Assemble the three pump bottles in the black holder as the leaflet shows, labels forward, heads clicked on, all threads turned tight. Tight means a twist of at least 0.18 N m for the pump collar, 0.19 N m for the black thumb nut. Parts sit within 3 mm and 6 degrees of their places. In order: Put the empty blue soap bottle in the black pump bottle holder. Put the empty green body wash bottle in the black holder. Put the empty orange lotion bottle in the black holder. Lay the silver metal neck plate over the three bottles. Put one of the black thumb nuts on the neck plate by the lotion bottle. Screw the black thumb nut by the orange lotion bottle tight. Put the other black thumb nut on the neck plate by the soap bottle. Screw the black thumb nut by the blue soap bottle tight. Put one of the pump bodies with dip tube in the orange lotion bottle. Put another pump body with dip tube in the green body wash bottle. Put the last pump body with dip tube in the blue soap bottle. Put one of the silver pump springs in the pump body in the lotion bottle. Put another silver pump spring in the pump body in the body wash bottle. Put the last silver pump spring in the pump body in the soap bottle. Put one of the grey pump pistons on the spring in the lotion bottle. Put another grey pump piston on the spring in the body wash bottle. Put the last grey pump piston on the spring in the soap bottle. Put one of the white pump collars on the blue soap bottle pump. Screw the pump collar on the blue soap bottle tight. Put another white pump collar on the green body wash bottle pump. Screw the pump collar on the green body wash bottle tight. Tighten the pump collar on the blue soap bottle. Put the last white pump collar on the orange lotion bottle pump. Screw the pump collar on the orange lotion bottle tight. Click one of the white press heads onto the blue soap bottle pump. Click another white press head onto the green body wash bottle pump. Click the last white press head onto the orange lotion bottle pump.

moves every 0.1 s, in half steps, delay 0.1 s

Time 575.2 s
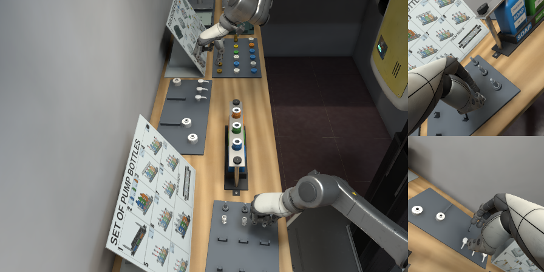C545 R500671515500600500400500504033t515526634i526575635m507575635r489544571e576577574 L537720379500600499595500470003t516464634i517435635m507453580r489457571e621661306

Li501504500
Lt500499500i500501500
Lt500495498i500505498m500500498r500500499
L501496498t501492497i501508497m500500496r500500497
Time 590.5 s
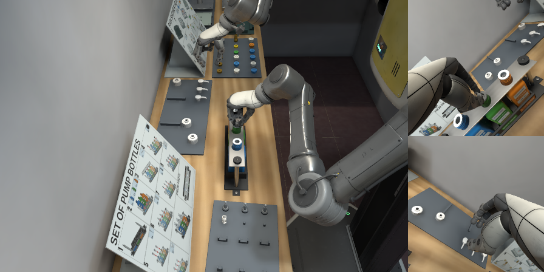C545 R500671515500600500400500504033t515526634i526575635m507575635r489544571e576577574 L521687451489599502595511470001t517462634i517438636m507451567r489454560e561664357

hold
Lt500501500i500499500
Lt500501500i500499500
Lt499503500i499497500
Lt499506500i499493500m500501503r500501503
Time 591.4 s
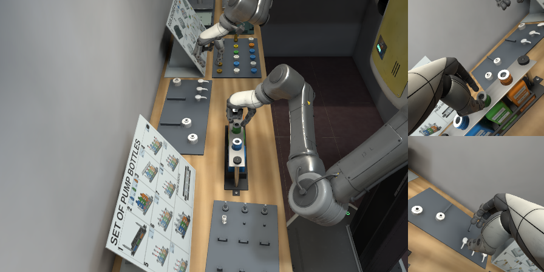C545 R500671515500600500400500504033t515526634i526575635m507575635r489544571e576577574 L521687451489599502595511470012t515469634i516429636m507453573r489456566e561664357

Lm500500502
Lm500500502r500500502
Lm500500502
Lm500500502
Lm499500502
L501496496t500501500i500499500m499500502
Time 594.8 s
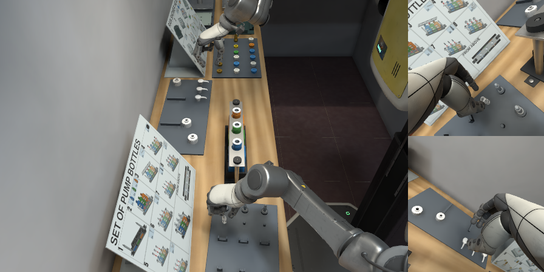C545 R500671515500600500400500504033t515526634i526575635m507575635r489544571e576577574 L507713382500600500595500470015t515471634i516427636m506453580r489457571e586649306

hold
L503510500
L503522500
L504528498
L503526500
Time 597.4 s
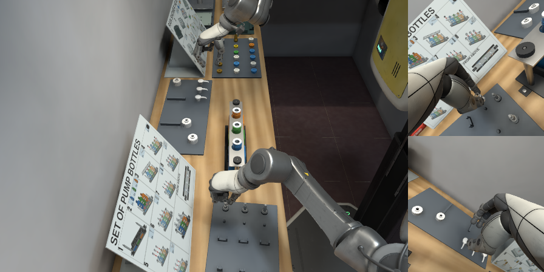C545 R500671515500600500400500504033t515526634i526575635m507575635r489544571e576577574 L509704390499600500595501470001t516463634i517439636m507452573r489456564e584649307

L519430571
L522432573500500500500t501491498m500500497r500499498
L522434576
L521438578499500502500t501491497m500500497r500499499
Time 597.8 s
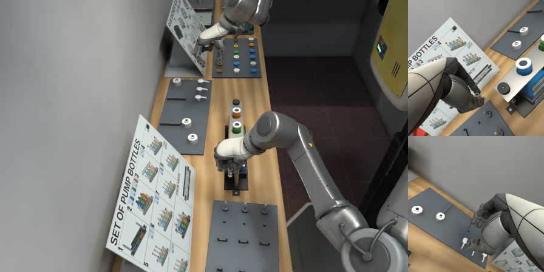C545 R500671515500600500400500504033t515526634i526575635m507575635r489544571e576577574 L513689406498600501595502470001t516463634i517439636m507452570r489455561e574650315

L521442581500500503500
L523458585e447510575
L526484587e456516580
L520506572e475520570
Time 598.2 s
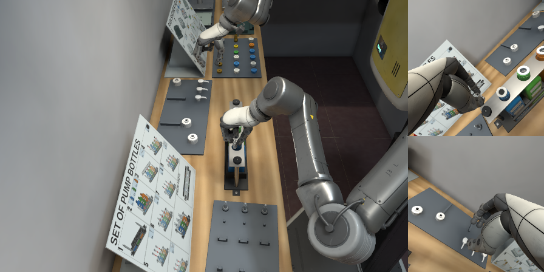C545 R500671515500600500400500504033t515526634i526575635m507575635r489544571e576577574 L517679424497600501595503470001t516463634i517439636m507452568r489454561e563653330

L514520546e494520542
L507518519502500501500
L505508504t500491497m500499500r500499499
Lt500491497
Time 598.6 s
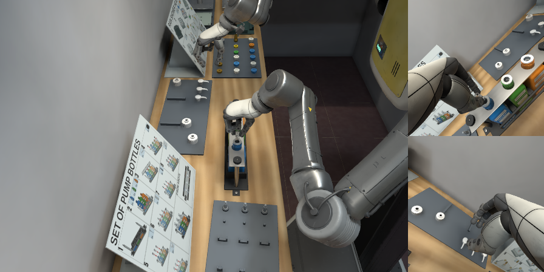C545 R500671515500600500400500504033t515526634i526575635m507575635r489544571e576577574 L520682433497600501595504470001t516463634i517439636m507452568r489454561e560657340

L503500497t500491497
Lt500491497
Lt500491498
Lt500491498
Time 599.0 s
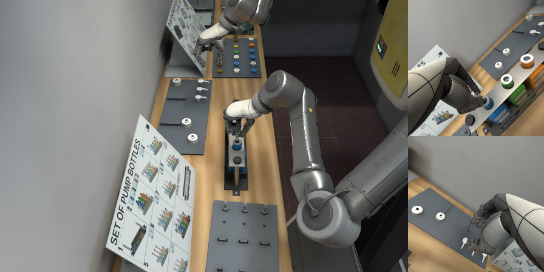C545 R500671516500600500400500504033t515526634i526575635m507575635r489544571e576577574 L520682433497600501595504470001t516463634i517439636m507451568r489453560e560657340

L502498494t500491498
Lt500490497
L503500497t500490497
Lt500490497
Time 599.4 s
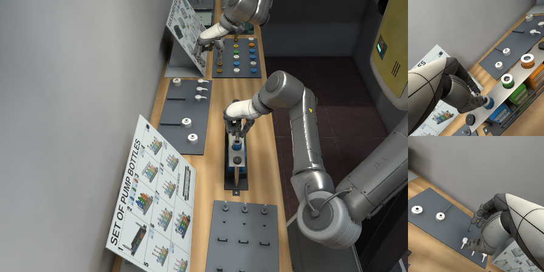C545 R500671515500600500400500504033t515526634i526575635m507575635r489544571e576577574 L520682432497600501595504470001t516463634i517439636m507451568r489453560e561657340

Lt500491497
Lt500491497
L503504497500500503500t500491497
L503512497t500491497
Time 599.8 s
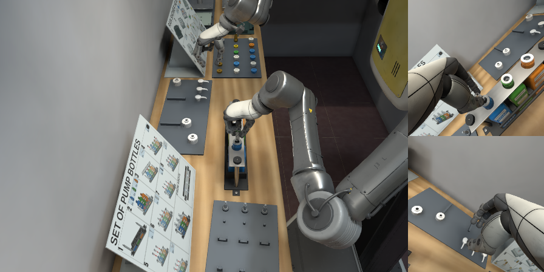C545 R500671516500600500400500504033t515526634i526575635m507575635r489544571e576577574 L520683433496600501595504470001t516463634i517439636m507451568r489453560e561657340

L501516498500500503500t500491497
L501516498t500491497
L501514498t500491498
L503510497t500491498
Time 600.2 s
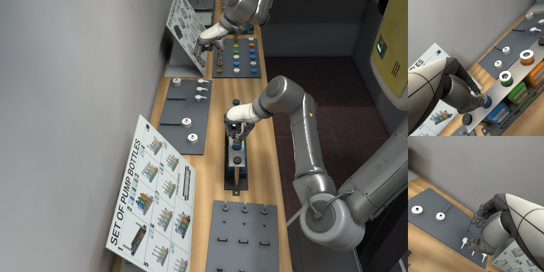C545 R500671515500600500400500504033t515526634i526575635m507575635r489544571e576577574 L519687432495600501595505470001t516463634i517439636m507451568r489453560e563659339

L504506498t500491497
Lt500490497
Lt500491497
Lt500491497
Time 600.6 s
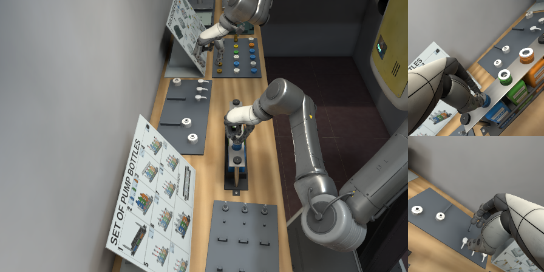C545 R500671515500600500400500504033t515526634i526575635m507575635r489544571e576577574 L520688433495600501595505470001t516463634i517439636m507451568r489453560e563659339

Lt500493498i501507498
Lt500498499i500502499
Lt500501500i500499500
hold
Li500499500
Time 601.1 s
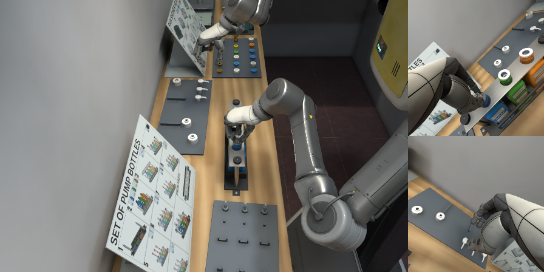C545 R500671515500600500400500504033t515526634i526575635m507575635r489544571e576577574 L520688433495600501595505470003t516464634i517438636m507451568r489453560e563659339

Lt500501500i500499500
Lt499503500i499497500
L501498498t499507500i499491500m500501503r500501503
Lt499507500m500501504r500503506
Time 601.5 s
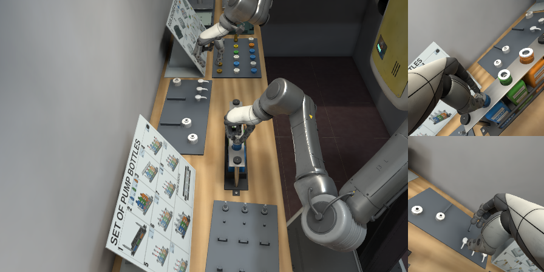C545 R500671515500600500400500504033t515526634i526575635m507575635r489544571e576577574 L520688433495600501595505470006t516466634i517436636m507451568r489453560e563659339

Lt499504500m500502508r500503508
Lt500501500m500500505r500502507
Lt500499500m499499504r500500505
Lm500500502r500500503
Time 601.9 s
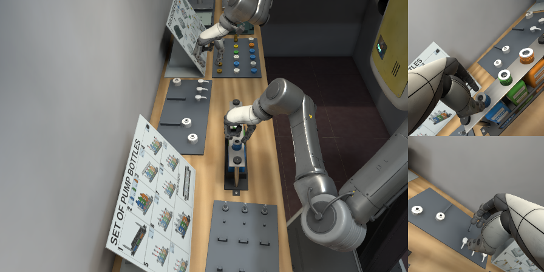C545 R500671515500600500400500504033t515526634i526575635m507575635r489544571e576577574 L520688433495600501595505470014t515471634i516428636m507453575r489457569e563659339

Lm500500502r500500502
Lm500500502
Lm500500502
Lm500500502
L503496497m500500502
L505484491
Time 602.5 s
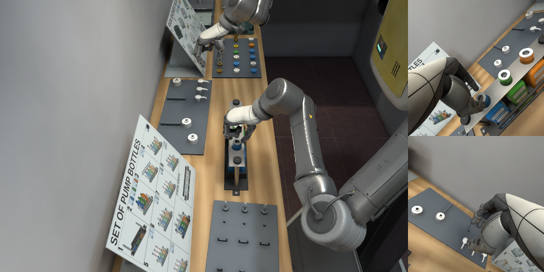C545 R500671515500600500400500504033t515526634i526575635m507575635r489544571e576577574 L520687433495600501595505470014t515470634i516428636m507453579r489457571e563659339

L508472481
L520476454e508484457
L532486428500500497500
L540506413
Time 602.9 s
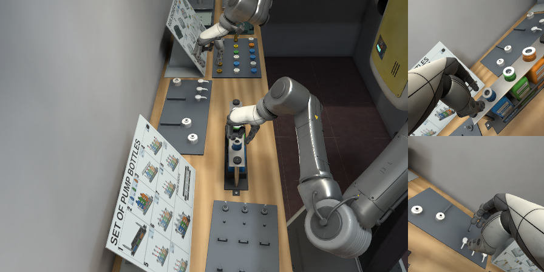C545 R500671516500600499400500504033t515526634i526575635m507575635r489544571e576577574 L523683424495600501595505470014t515470634i516428636m507453580r489457571e566657330

L541524411498500496500
L537542419498500496500
L534556426e571484429
L531564432500500497500
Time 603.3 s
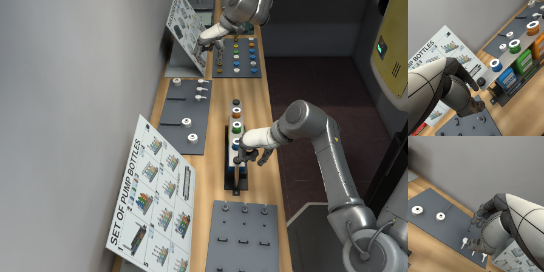C545 R500671515500600500400500504033t515526634i526575635m507575635r489544571e576577574 L531692406498600501595503470014t515470634i516428636m507453580r489457571e581654313

L529570435500500497500
L528574440500500497500
L525570445
L520556461
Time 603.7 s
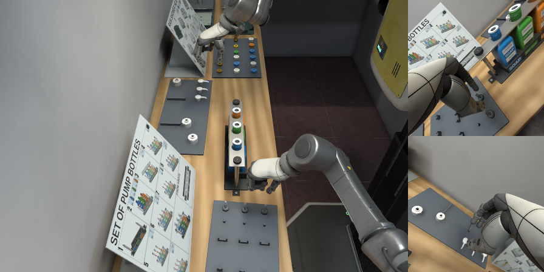C545 R500671515500600500400500504033t515526634i526575635m507575635r489544571e576577574 L537707393500600500595500470014t515470634i516428636m507453580r489457571e597652303

L512538479500500500500
L505520491
hold
hold
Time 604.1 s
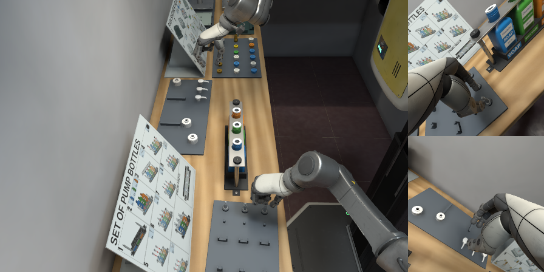C545 R500671515500600500400500504033t515526634i526575635m507575635r489544571e576577574 L538713390500600500595500470014t515470634i516428636m507453580r489457571e601653302

L503498500
hold
hold
L503498500
hold
L502498501
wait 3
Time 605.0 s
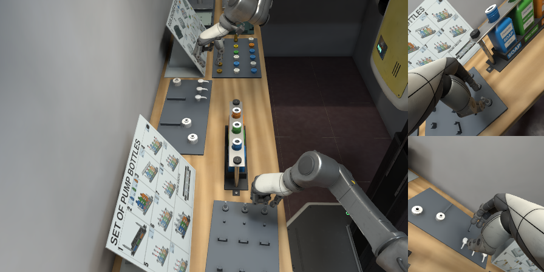C545 R500671515500600500400500504033t515526634i526575635m507575635r489544571e576577574 L538713390500600500595500470014t515470634i516428636m507453580r489457571e601653302

L503512500e495502503
L503526500
L503532500
L503528500500500500500
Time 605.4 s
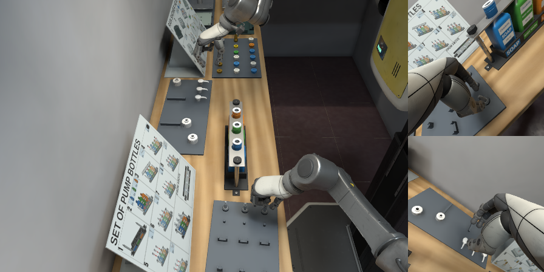C545 R500671515500600500400500504033t515526634i526575635m507575635r489544571e576577574 L538717390500600500595500470014t515470634i516428636m507453580r489457571e601654303

L503518500
hold
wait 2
Lt500497500i500505499
Lt501496500i501507499
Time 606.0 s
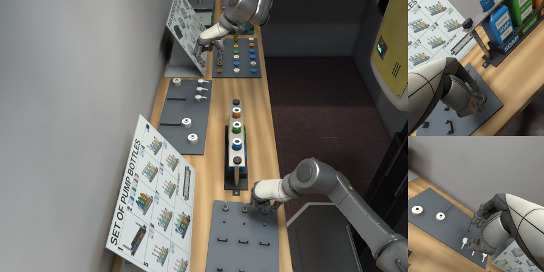C545 R500671515500600500400500504033t515526634i526575635m507575635r489544571e576577574 L539720390500600500595500470014t515470634i516428636m507453580r489457571e602655304

Lt501496500
Lt500496500i500504500
Lt501497500i500503500
Lt501497500i500503500
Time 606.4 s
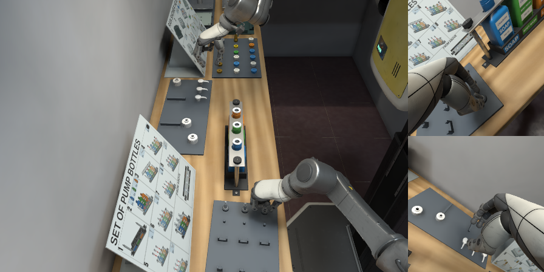C545 R500671515500600500400500504033t515526634i526575635m507575635r489544571e576577574 L539720390500600500595500470005t516465634i517435635m507453580r489457571e602655304

Lt500496500i500504500
hold
Lt500496500i500504500
Lt500499500i500501500
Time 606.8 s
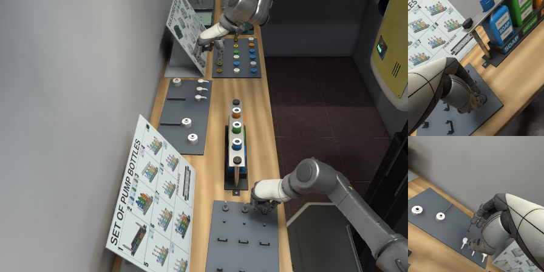C545 R500671515500600500400500504033t515526634i526575635m507575635r489544571e576577574 L539720390500600500595500470001t516462634i517438635m507452580r489457571e602655304

Lt500495498i501505498m500501499r500500499
Lt500492497i501508497m500500496r500500497
L500490500t500492497
L502472501t500492498m500500497r500500497
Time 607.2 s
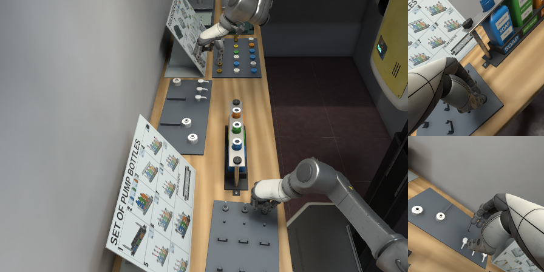C545 R500671515500600500400500504033t515526634i526575635m507575635r489544571e576577574 L539720390500600500595500470000t517461634i517440635m507453578r489457570e602655304

L501450511t500492498m500500497r500500497
L496428533t500492498m500500497r500500497e457492511
L490420555t500492498m500500497r500500497e437504531
L486426569t500493498m500500497r500499497e428518551
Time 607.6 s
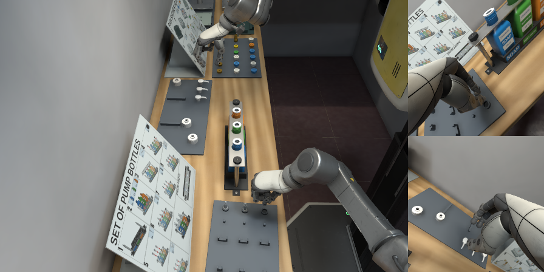C545 R500671515500600500400500504033t515526634i526575635m507575635r489544571e576577574 L538710394500600501595501470000t517461634i517440635m507452574r489456566e597654304

L484436581e422526568
L483440588t500493498m500500497r500499497e420526579
L485444589e422524589
L486448591500500503500t500493498m500500497r500499498e426520594
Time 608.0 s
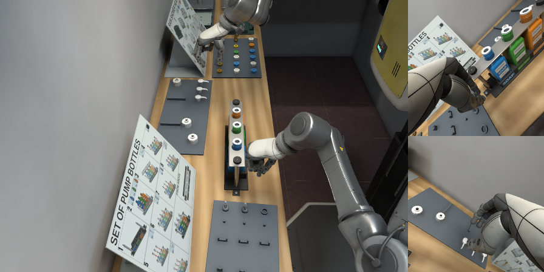C545 R500671515500600500400500504033t515526634i526575635m507575635r489544571e576577574 L534695410500600500595500470000t517461634i517440635m507452571r489455563e582659318

L485452592e427514598
L482454592e430506601
L481456594t500493498m500499499r500499499e436500603
L482460595e445494603
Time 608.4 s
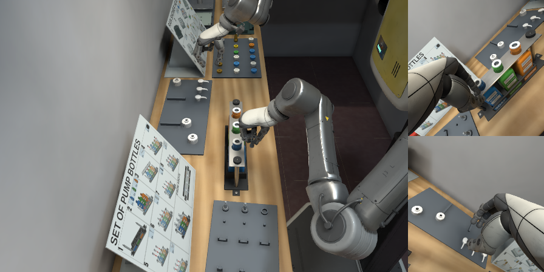C545 R500671515500600500400500504033t515526634i526575635m507575635r489544571e576577574 L529684433499600500595501470000t517461634i517440635m507452568r489454561e563662345

L482466595502500501500e453490602
L484472596e460488600
L484486596e470488595
L482506595e476486584
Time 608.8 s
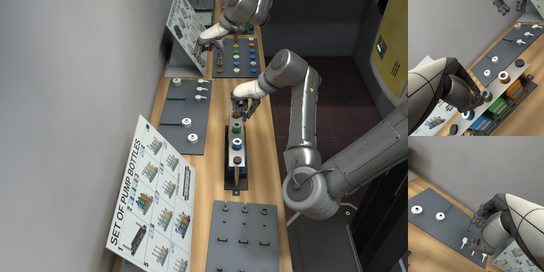C545 R500671516500600500400500504033t515526634i526575635m507575635r489544571e576577574 L526678452499600500595501470000t517461634i517440635m507451568r489454560e556660362

L487520578502500504500e474476559
L490524549e478478529
L495520522e491490511
hold
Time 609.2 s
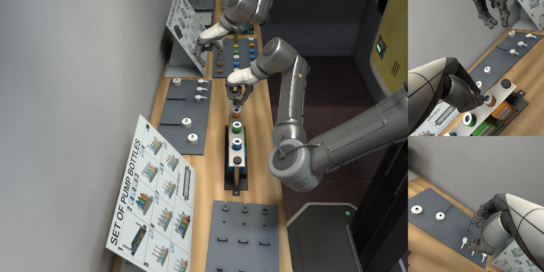C545 R500671516500600500400500504033t515526634i526575635m507575635r489544571e576577574 L522682470497600500595502470000t517461634i517440635m507451568r489454560e550656377

hold
hold
hold
L503506497503500500500
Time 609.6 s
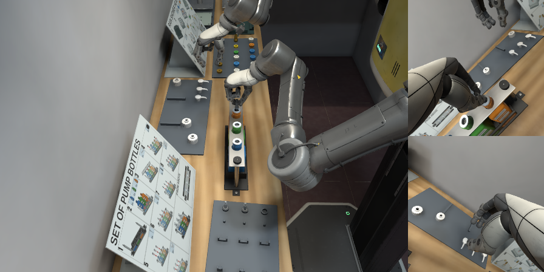C545 R500671515500600500400500504033t515526634i526575635m507575635r489544571e576577574 L522682470497600501595503470000t517461634i517440635m507451568r489454560e550656376

L503514497504500501500
L502516494503500503500t500493498
L502514494t500493498
L503510497t500493498
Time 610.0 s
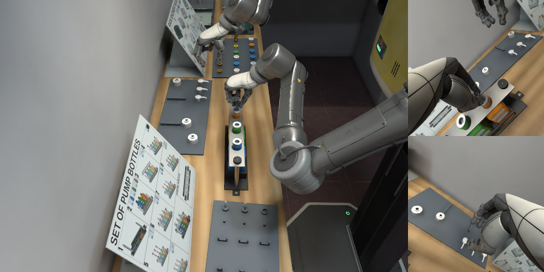C545 R500671516500600500400500504033t515526634i526575635m507575635r489544571e576577574 L522685470496600503595504470000t517461634i517440635m507451568r489454560e552658374

Lt500493498
Lt500493498
Lt500493498
Lt500493498
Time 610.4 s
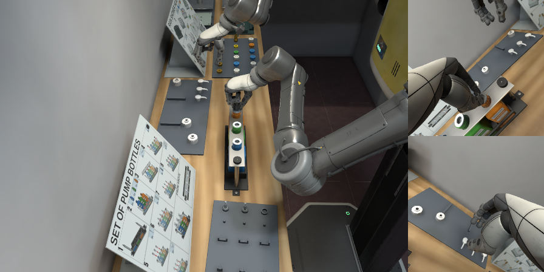C545 R500671516500600500400500504033t515526634i526575635m507575635r489544571e576577574 L522686470496600503595504470000t517461634i517440635m507451568r489454560e552658374

Lt500493498
L501498496t500493498
Lt500493498
L501498496t500493498
Lt500493498
Lt500493498
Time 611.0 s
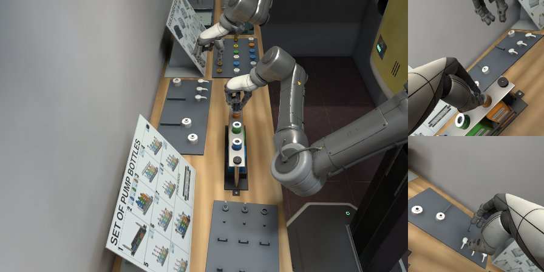C545 R500671515500600500400500504033t515526634i526575635m507575635r489544571e576577574 L522686470496600503595504470000t517461634i517440635m507451568r489454560e552658374

Lt500493498
Lt500496499i501504499
Lt500501500i500501500
Li500499500
Lt500501500
Li500499500
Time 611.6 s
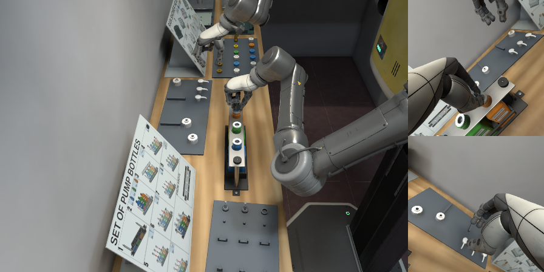C545 R500671516500600500400500504033t515526634i526575635m507575635r489544571e576577574 L522686470496600503595504470001t516463634i517439635m507451568r489454560e552658374

Lt500501500i500498500
Lt499505500i499494500m500500501r500500501
Lt499507500i499492500m500499504r500502505
Lm500502507r500501506
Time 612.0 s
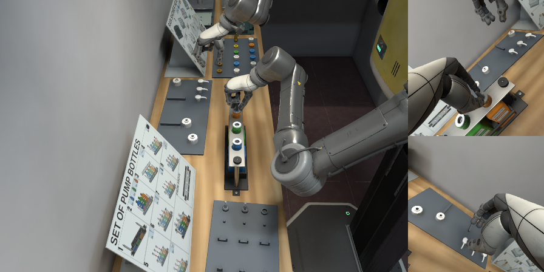C545 R500671515500600500400500504033t515526634i526575635m507575635r489544571e576577574 L522686470496600503595504470006t516465634i517435635m507451568r489454561e552658374

Lm500504506r500501506
Lm499501506r500501506
Lm499500506
Lm499499504r500501503
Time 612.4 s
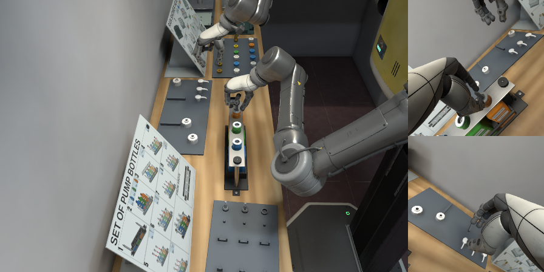C545 R500671515500600500400500504033t515526634i526575635m507575635r489544571e576577574 L522686470496600503595504470012t515470634i517430635m507453577r489456570e552658374

hold
Lm500500501r500500501
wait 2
L503490484t500501500i500499500
L503484466
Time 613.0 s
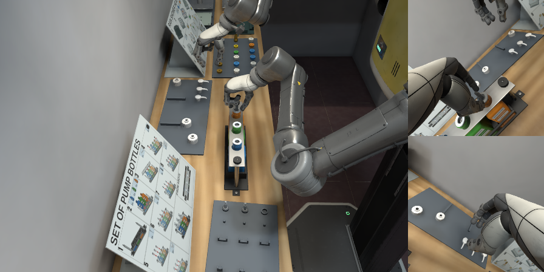C545 R500671516500600500400500504033t515526634i526575635m507575635r489544571e576577574 L522686469496600503595504470012t515470634i517429636m507454580r489456571e552658373

L504484440
L503486416498500499500e504494424
L503488403e507490411
L503490400498500499500e514490407
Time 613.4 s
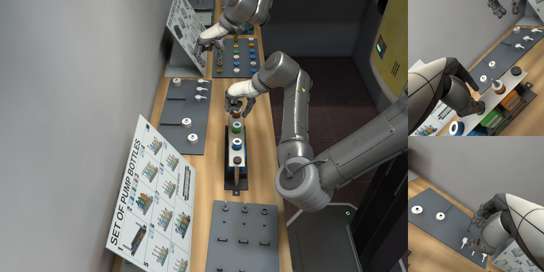C545 R500671515500600499400500504033t515526634i526575635m507575635r489544571e576577574 L522683453497600503595504470013t515471634i517429636m507453580r489456571e553657358

L504492399e519488406
L504496399497500497500e526484404
L503500400e533482405
L503506400e539478405
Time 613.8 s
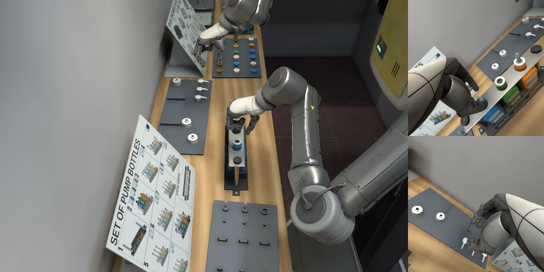C545 R500671516500600500400500504033t515526634i526575635m507575635r489544571e576577574 L522682431497600502595503470013t515471634i517429636m507453580r489456571e560654337

L503514400500500497500
L503522403
L504534409498500499500
L504548415
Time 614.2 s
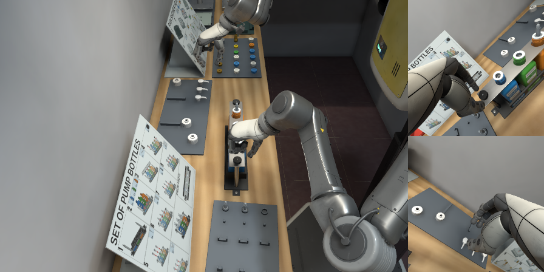C545 R500671515500600500400500504033t515526634i526575635m507575635r489544571e576577574 L523686412499600502595502470013t515471634i517429636m507453580r489456571e568651321

L502562426498500499500e556486443
L502572436e550492456
L503580447e549502470
L503578456500500500500
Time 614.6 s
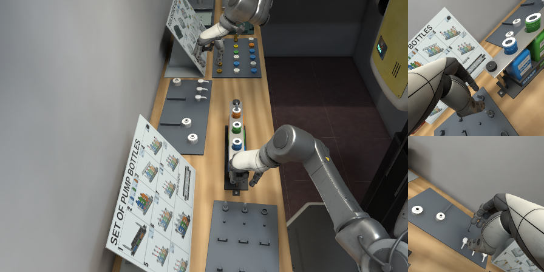C545 R500671515500600500400500504033t515526634i526575635m507575635r489544571e576577574 L523703396500600501595500470013t515471634i517429636m507453580r489456571e584648306

L505562470
L504542485
L501520496
L501506498
